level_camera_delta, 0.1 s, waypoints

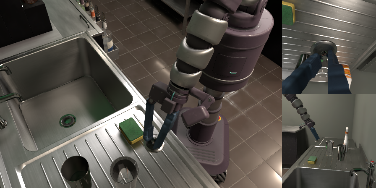R 48 705 407, -30 88 -37, 83 5 -56, 19. Camera 878, 0 76 65, 100 0 0

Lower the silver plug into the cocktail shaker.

R463465496500500500490
